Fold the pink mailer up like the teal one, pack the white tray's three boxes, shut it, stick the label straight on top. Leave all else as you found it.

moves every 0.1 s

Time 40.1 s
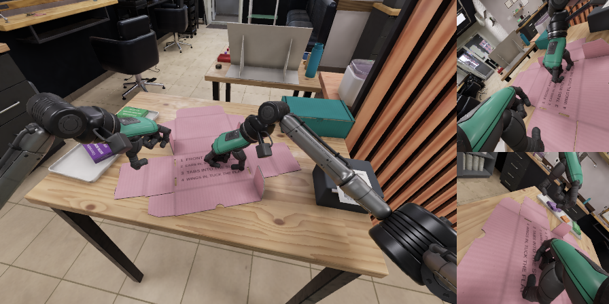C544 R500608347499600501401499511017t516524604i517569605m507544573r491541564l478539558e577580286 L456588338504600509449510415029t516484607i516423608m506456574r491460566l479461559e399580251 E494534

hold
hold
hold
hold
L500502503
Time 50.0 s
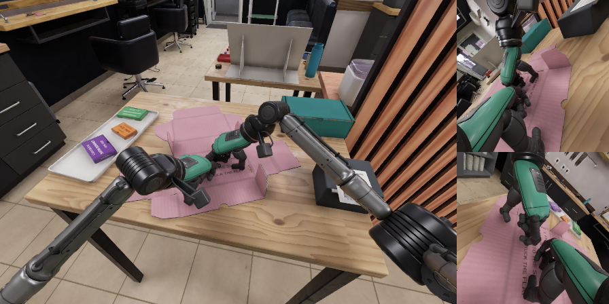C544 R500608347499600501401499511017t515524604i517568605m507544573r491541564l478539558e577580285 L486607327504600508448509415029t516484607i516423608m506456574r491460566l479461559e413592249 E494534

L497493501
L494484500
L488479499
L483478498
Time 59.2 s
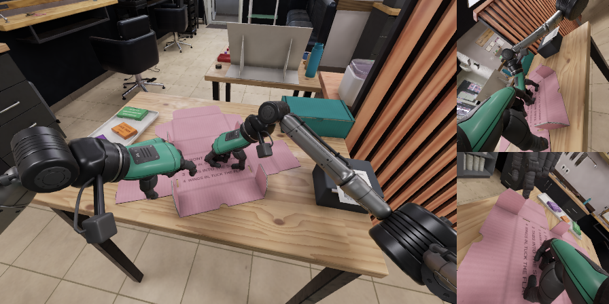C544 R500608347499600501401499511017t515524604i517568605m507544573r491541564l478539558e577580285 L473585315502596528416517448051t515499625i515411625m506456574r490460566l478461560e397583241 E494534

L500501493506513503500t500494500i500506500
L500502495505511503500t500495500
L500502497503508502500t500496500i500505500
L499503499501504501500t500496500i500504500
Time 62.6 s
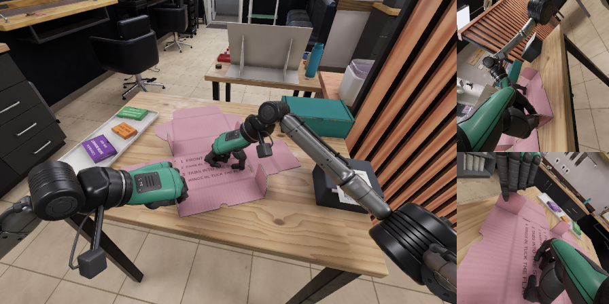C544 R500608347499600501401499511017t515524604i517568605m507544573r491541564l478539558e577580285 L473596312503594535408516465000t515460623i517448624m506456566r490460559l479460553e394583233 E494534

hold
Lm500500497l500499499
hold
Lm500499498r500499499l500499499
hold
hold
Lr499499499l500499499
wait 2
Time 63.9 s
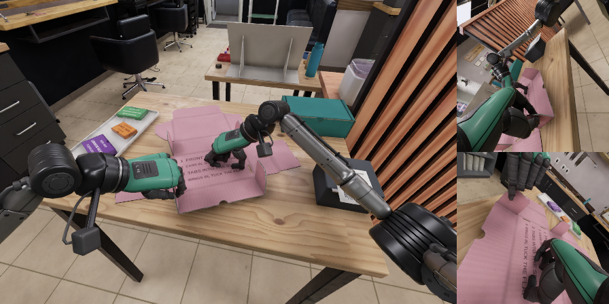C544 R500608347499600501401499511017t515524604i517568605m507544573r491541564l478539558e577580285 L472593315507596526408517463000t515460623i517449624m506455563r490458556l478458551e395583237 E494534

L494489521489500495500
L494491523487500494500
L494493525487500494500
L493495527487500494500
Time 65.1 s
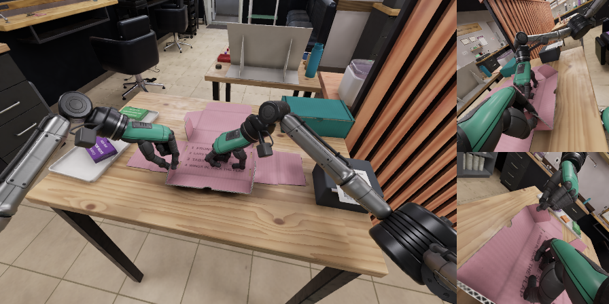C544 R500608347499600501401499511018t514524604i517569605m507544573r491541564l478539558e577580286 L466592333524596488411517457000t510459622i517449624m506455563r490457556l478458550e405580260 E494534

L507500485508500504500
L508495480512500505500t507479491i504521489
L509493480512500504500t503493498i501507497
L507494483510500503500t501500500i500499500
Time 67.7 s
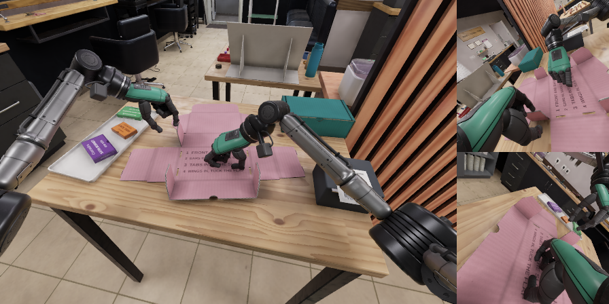C544 R500608346499600501401499510017t514524604i517569605m507544573r491541564l478539558e577580285 L457585368520598498411518458018t514477624i515430626m507457574r490460566l478461559e419562281 E494534

L499503503
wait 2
L500501502
hold
L500500500
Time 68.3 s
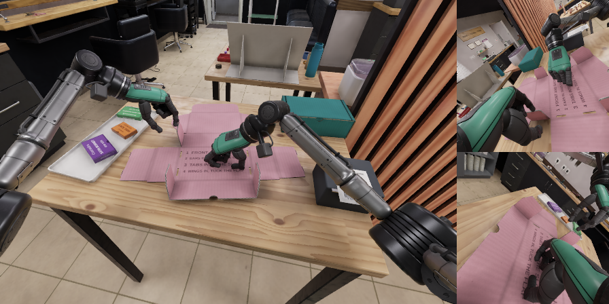C544 R500608346499600501401499510017t514524604i517569605m507544573r491541564l478539558e577580285 L457586368520598498411518458018t514477624i515430626m507457574r490460566l478461559e419562282 E494534

L502497491502502501500
L504494479505503502500
L507495464508505502500
L509497453509507502500
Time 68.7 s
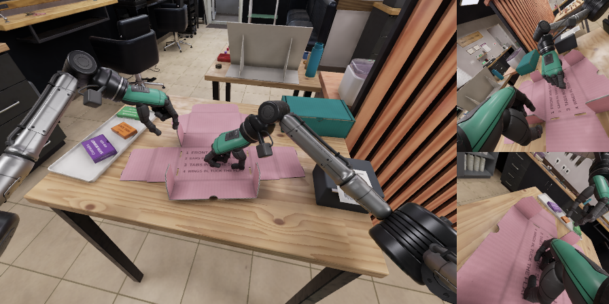C544 R500608346499600501401499510017t514524604i517568605m507544573r491541564l478539558e577580285 L459584359518598504409518463018t514477624i515430626m507457574r490460566l478461559e413568275 E494534

L511499446510508503500
L512499445511508503500t501499500i500502500
L512499446511508503500t501498500i500501500
L511500450509508503500t500497500i500504500
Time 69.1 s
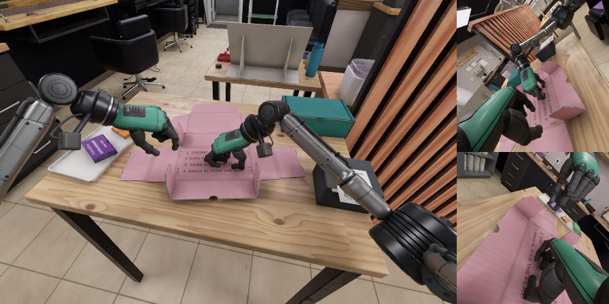C544 R500608346499600501401499510017t514524604i517569605m507544573r491541564l478539558e577580285 L464583337514597519404518477017t515476624i515431626m507457574r490460566l478461559e402578258 E494534

L508500460507507503500t500497499i500504499
L506502472505505502500t501489498i502512497m500500498r500500498l501500498
L503512486t500496500i500503500m499500500r500501500l501500500
L501522496500501500500i500502501m500500501r500500501
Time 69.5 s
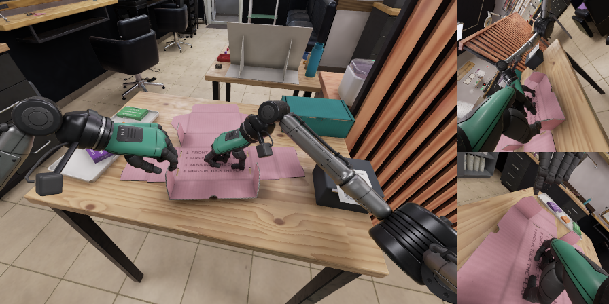C544 R500608346499600501401499510017t514524604i517569605m507544573r491541564l478539558e577580286 L466584324512596526402516485005t516468623i516440624m506457573r490460565l479461558e397580248 E494534

L500525501t499500501i499500501m500500501r500500501l500500501
L500522502t500498500i500504500
L500515502t500496500i500504500
L499510502t500496500
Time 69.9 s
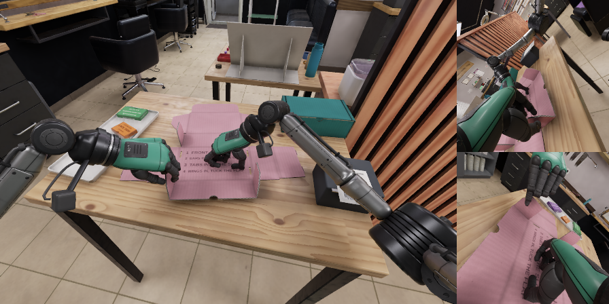C544 R500608346499600501401499510017t514524604i517569605m507544573r491541564l478539558e577580285 L467593323513596526402517486003t515467624i516441625m506457574r490460566l479461559e398582245 E494534

L499505502t500496500
Lt500494499i501507498m500500499r500500499l500500499
L500501502t500499500i500501500m500499500r500499500l501500500
Lt500497500i500503500r500499500l500500501
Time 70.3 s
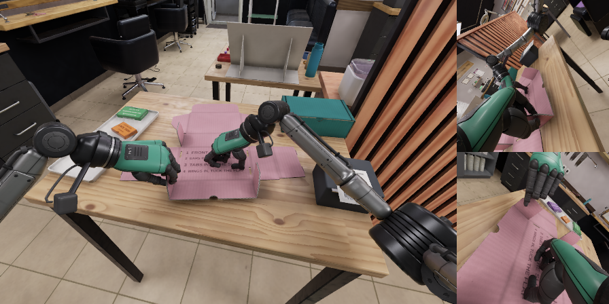C544 R500608346499600501401499510017t514524604i517569605m507544573r491541564l478539558e577580285 L466594323513596526402517486000t515463624i516446625m506456574r490460566l479461559e398583244 E494534

Lt500496499i500503499
Lt502482493i503517492m500500498r500500498l500500498
Lt504471486i506527485m500500497r500500497
Lt504469484i506529483m500500497r500500497
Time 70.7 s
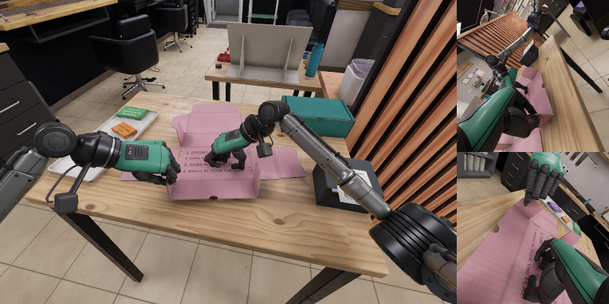C544 R500608346499600501401499510017t514524604i517569605m507544573r491541564l478539558e577580285 L466594323512596526402517486000t515460623i517448624m506456572r490459564l479461558e398583244 E494534

Lm500500497r500500497l501499497
Lm500500497r500500497
Lm500500497r500500497l501499498
Lm500500497r500500497l500500498
hold
Lm500500497r500499497l500500498
hold
Lm500500497l500499498
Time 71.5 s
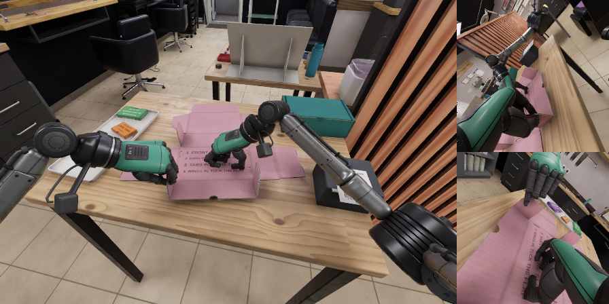C544 R500608346499600501401499510017t514524604i517569605m507544573r491541564l478539558e577580285 L466594323513596526402517486000t515459623i517448624m507456564r490458557l479460552e398583244 E494534

hold
Lt505471485m500499498r499499499l500499499
hold
hold
L500500501
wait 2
R501513500 L501499500500499500500
R501511500 L502499498500497500500
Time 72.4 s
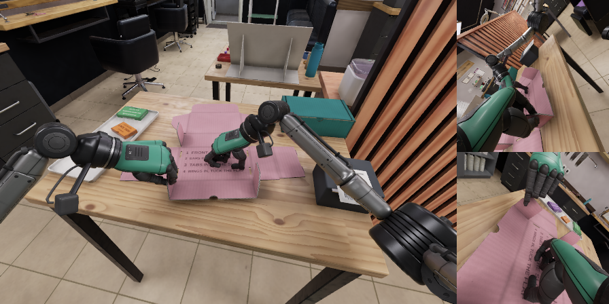C544 R500608346499600501401499510017t514524604i517568605m507544573r491541564l478539558e577580285 L467594323512596526403517484000t515459623i517448624m507455563r490458556l478459551e398583244 E494534

L504500495500495500500
L506500493500493500500
L508499492500492500500
L509499491500492499500
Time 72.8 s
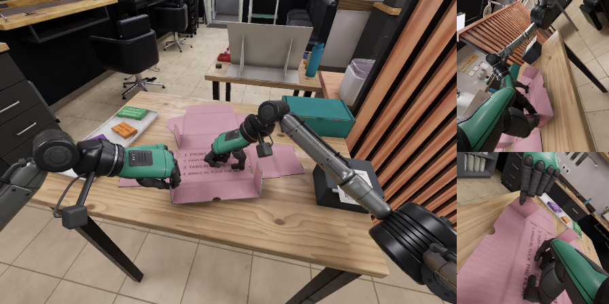C544 R500608346499600501401499510017t515524604i517568605m507544573r491541564l478539558e577580285 L469594320509596528405516475000t515459623i517448624m507455563r490458556l478459551e397583241 E494534

L509499491500492499500
L508500493499493500500
L506500495499494500500
L504499497500496500500
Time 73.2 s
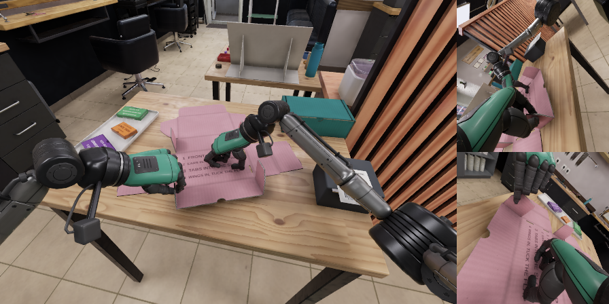C544 R500608346499600501401499510017t515524604i517568605m507544573r491541564l478539558e577580285 L472594317507596528408517465000t515459623i517448624m507455563r490458556l478459551e397585238 E494534

hold
hold
L501500501
Lt507470485i506528484r500499499
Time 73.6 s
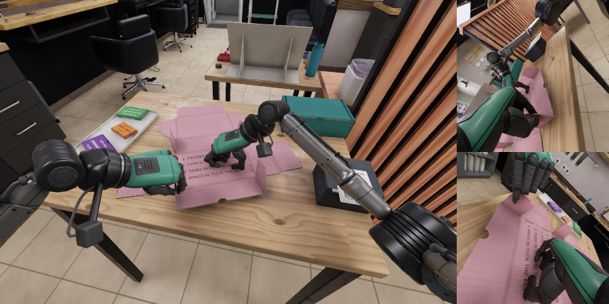C544 R500608346499600501401499510017t515524604i517568605m507544573r491541564l478539558e577580285 L472594317506596528408517465000t515459623i517448624m507455563r490458556l478459551e397585238 E494534

hold
Ri499504503
R501509500t503494510i498508511r500500501l501500501 L500500501
R501507500t500483519i497521520m500500501
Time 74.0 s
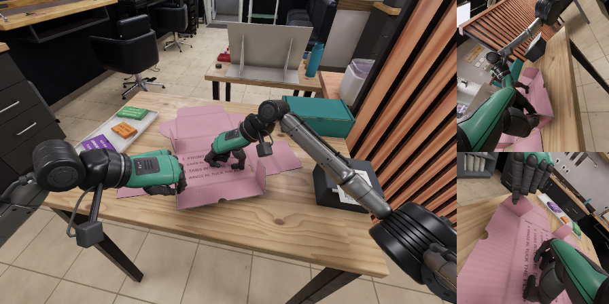C544 R499607346499600501401499510016t515524609i517567609m507544573r491541565l479539559e577580285 L472594317506596528408517465000t515459623i517448624m507455563r490457556l478459551e397585238 E494534

R501503500t497473519i497531519r500500501l500500501
R501504500t499470512i498534512
R495507499498498498500t499464502i499537502
R486504498499495498500t502475496i501530493
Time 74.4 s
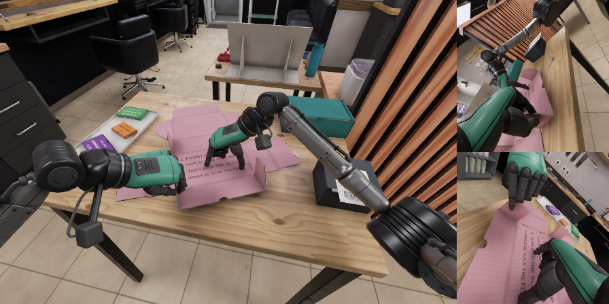C544 R498603346500600500400500508063t514493624i515598626m507544574r491541566l479539559e576578287 L472594316507596528408517465000t515459623i517447625m507455563r490457556l478459551e397585238 E494534

R482494498500494500500t504485496i501517494
R481487496500494500500t502495498
R488489498500496500500t500505502i500499501
Rt498508503i499493503
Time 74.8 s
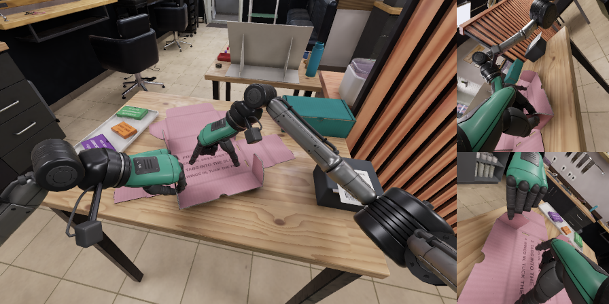C544 R492600344500600500400500501074t516487623i516608623m507544574r491541566l479539559e571576290 L472593316507596528408517465000t516459623i517447625m507455563r490457556l478459551e397585238 E494534

R500501500t499507503i499492503
hold
R500501500
R500502500
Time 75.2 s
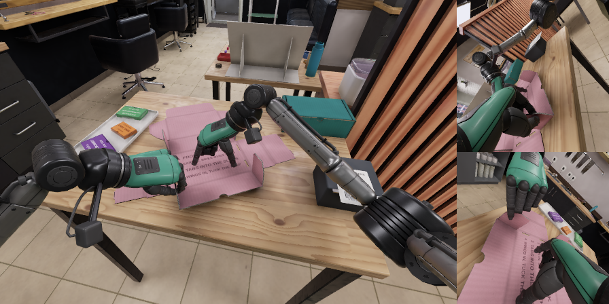C544 R492600344500600500400500502065t515492624i515601625m507544574r491541566l479539559e570576289 L472594316507596528408517465000t516459623i517447625m507455563r490457556l478459551e397585237 E494534

hold
hold
R500501500
hold
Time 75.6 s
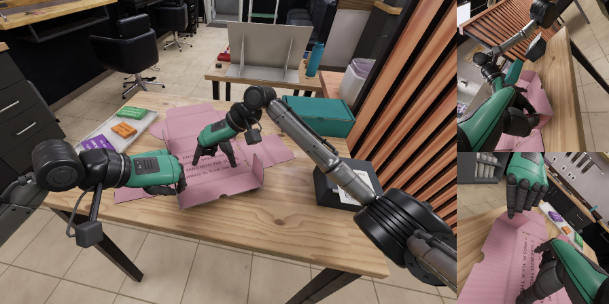C544 R492601344500600500400500502065t515492624i515601625m507544574r491541566l479539559e570576289 L472594316507596528408517465000t516459623i517447625m507455563r490457556l478459551e397585237 E494534

R500502499
R500502499
R500504500
R500506500
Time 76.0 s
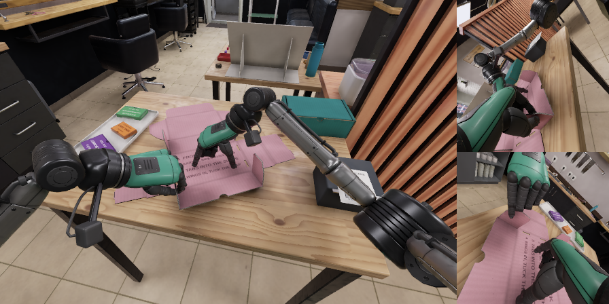C544 R492602344500600500400500502065t515492624i515601625m507544574r491541566l479539559e570577289 L472594316507596528408517465000t516459623i517447625m507455563r490457556l478459551e397585237 E494534

R500508499
R500509499
R501511500
R501514500
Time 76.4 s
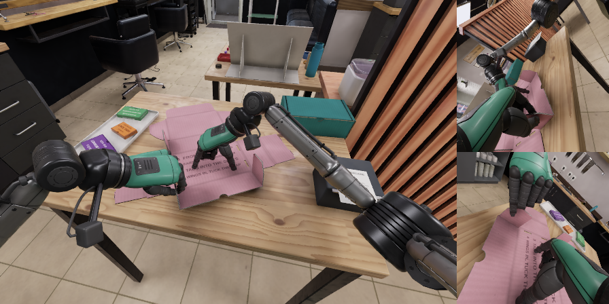C544 R491604345500600501400500502067t515491624i515601625m507544574r491541566l479539559e570578289 L472594317506596528408517465000t516459623i517447625m507455563r490457556l478459551e397585238 E494534

R501514500
Rt500502501
Rt500503501i501500500
hold
R502515500t500505501i500497501
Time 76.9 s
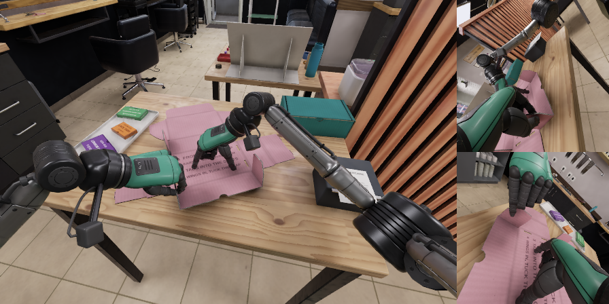C544 R491604345499600501400499502067t515491624i515601625m507544574r491541566l479539559e570578289 L472594317506596528408517465000t516459623i517447625m507455563r490457556l478459551e397585238 E494534

R502516500t500510502i500492502m500500498r499500498l500501498
R502518500m500500497r499500497l501500497
Rt501510503i501493502m500500497l501501497
R502519501t501509502i501494501m500500497r500500497l501501498
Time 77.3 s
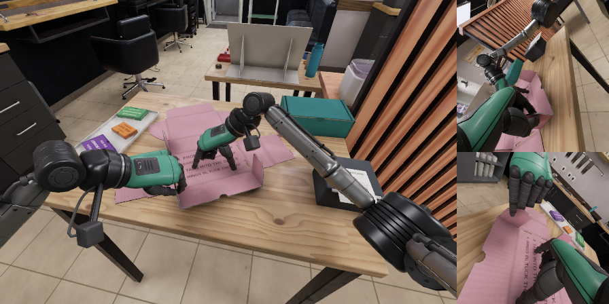C544 R491604345499600501400499501067t514490624i514600625m507544571r490541563l479539557e570578289 L472594317506596528408517465000t516459623i517447625m507455563r490457556l478459551e397585238 E494534

Rt501508502i501495501m500500497r500500497l500500498
Rt500511503i500493502m500500497l500500498
R503519500m500500497r500501497l500500498
Rm500500497l500501498
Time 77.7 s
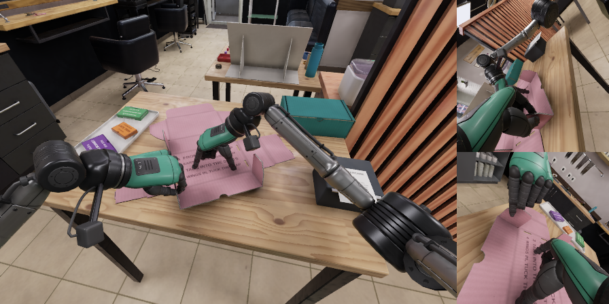C544 R491604345499600501400499501067t515490624i514599626m507544567r490541560l478540554e570578289 L472594317506596528408517465000t516459623i517447625m507455563r490457556l478459551e397585238 E494534

Rt500514503i501490502r500501498
Rt501518504i501486503m500501498r500501498l500501498
Rt501517503i501487502m500501498 L500499502499500499500
Rr500501498 L497496506496502498500
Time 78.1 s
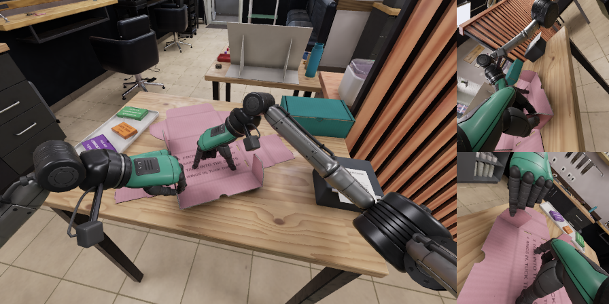C544 R491604345499600501400499501066t515491624i514598626m507545564r490542557l478541552e570578289 L472594317507596528408517465000t516459623i517447625m507455563r490457556l478459551e397585238 E494534

Rm500500499 L494492511492504497500
R503520501t501516503i501490502m500500499 L494491517489503496500
Rt501515503i501492502 L495492521488501495500t504471485i506529483
Rt501514503i501493501 L494494524487500495500
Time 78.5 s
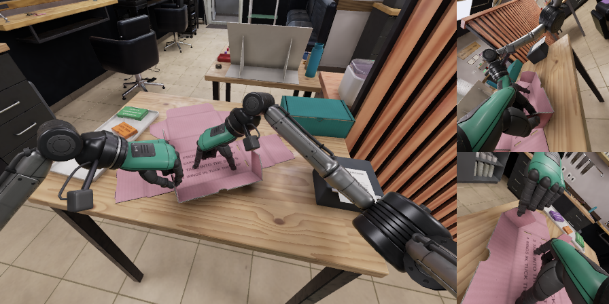C544 R491604345499600502400499502067t515489623i514597626m507545563r490543556l478541551e570578289 L470591322513598514408517466000t517459623i517448624m507455563r490457556l478459551e399584246 E494534

Rt500513503i501494502 L494497527486500495500
Rt501511503i502495502 L494500528486500495500
L494504527487499495500
Rm500500501 L494508525488499495500
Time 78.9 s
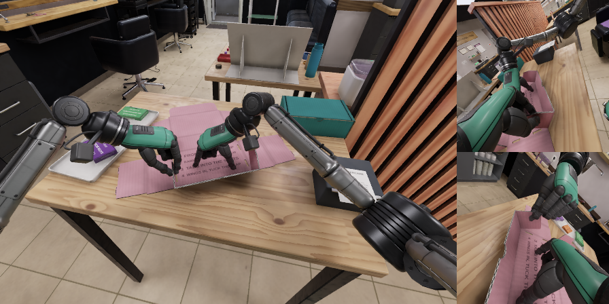C544 R491604346499600502400499502066t514491624i511599625m507545563r490543556l478541551e570578290 L468590330521598494409517463000t517459623i517448625m507455563r490457556l478459551e405581257 E494534

Rt501513503i503491503 L494511522489499496500
R503521499t502514503i504490503 L496513518493500498500
Rm500500499 L497513514
L498511509
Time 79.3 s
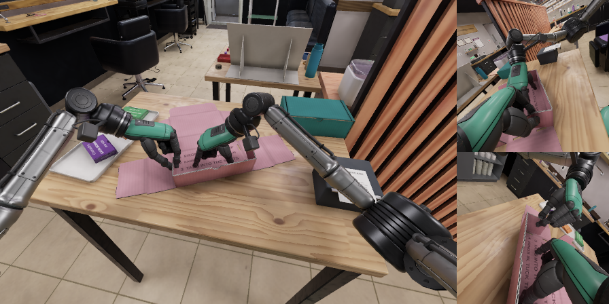C543 R491604346500600502400500503066t513491624i511599625m507545563r490543556l478541551e570578290 L467592336525595484410517461000t517459623i517447625m507455563r490457556l478459551e408579263 E494534

L499510506500499501500
hold
Rl500501499 L500508503
hold
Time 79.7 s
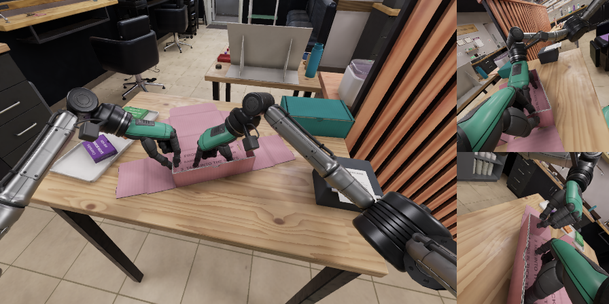C544 R491604346500600502400500502066t514491624i511599625m507545563r490543556l478542551e570578290 L466592337525595484410517461000t517459623i517447625m507455563r490457556l478459551e409579263 E494534

hold
L496506504500495501500
L493505506500492501500
L493507508
